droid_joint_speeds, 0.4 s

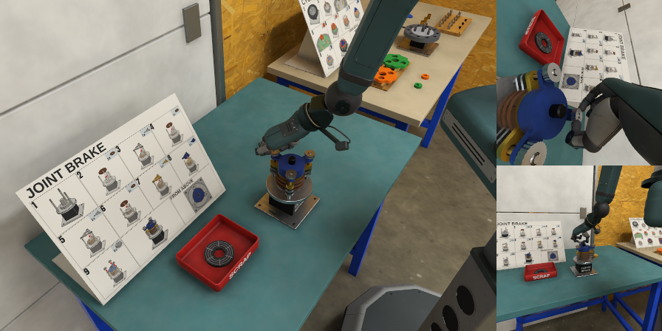R joints -71 50 116 -32 -43, 251 514 157, 47 12 -87, -24 97 0, 10, tips 16 28 106, 18 63 107, 6 43 72. Torso joints 811. Base. Camera -464 643 790, 73 -7 -69, -10 -100 0

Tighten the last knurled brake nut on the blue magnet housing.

[0.03, -0.03, -0.09, 0.31, 0.48, 1.00, 0.003, 0.012, -0.008, 0.002, -0.011, -0.007, 0.000, 0.000, -0.007, 0.000, 0.000, 0.000, 0.000]
